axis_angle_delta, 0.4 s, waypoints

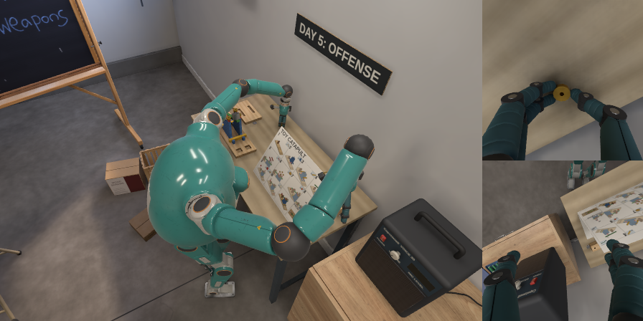R 453 -239 429, 0 0 -100, 0 100 0, 126, tips 0 -75 146, 12 74 147, -12 74 147. L 476 601 17, -1 0 -100, 29 96 -1, 21, tips 0 20 145, 12 -18 147, -12 -18 147. Base. Camera 105 -731 1204, 6 66 -75, 100 -9 -1

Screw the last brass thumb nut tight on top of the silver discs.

right position: 0.0 0.0 0.0; index: 0.0 0.0 0.0; middle: 0.0 0.0 0.0
left position: 0.0 0.0 -0.1; rotation: -0.28 0.92 -0.28 0.1; gripper: 0.5; thumb: 0.0 -0.6 -0.2; index: 0.0 0.6 -0.1; middle: 0.0 0.5 -0.1
